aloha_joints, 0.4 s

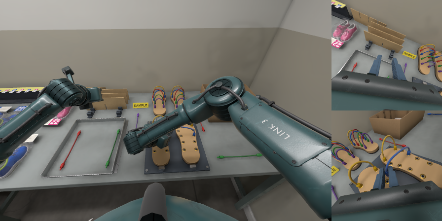R joints 88 -9 -126 83 54 -102 -35, 497 -47 77, 62 -60 -50, -70 -72 -1, 11. L joints 49 47 -43 112 27 -82 -125, 582 268 213, 76 12 -63, 17 -98 2, 30. Torso joints 441. Base. Camera 113 -6 537, 75 -5 -66, -7 -100 0
[0.848, 0.813, -0.753, 1.955, 0.463, -1.437, -2.190, 0.27, 1.539, -0.150, -2.198, 1.450, 0.947, -1.784, -0.617, 0.10, 0.441, 0.000, 0.000, 0.000]

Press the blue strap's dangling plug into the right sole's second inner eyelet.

[0.848, 0.814, -0.752, 1.955, 0.463, -1.436, -2.190, 0.27, 1.556, -0.056, -2.231, 1.480, 0.902, -1.721, -0.639, 0.00, 0.441, 0.000, 0.000, 0.000]
